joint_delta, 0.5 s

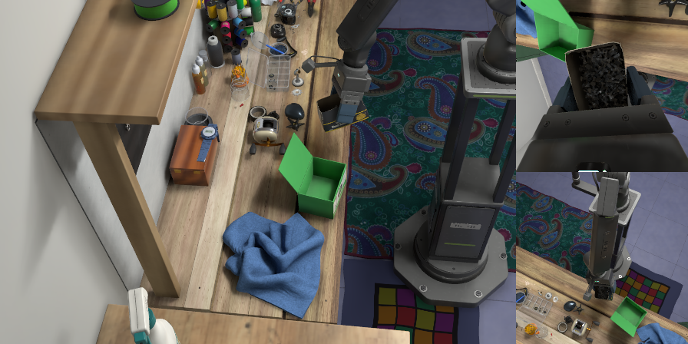R joints -15 30 119 53 22 -47, 375 125 148, 20 36 -91, 27 -91 -31, 72. Camera 330 1163 1254, 15 -60 -79, -99 -14 -9

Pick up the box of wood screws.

R326535424329573923495
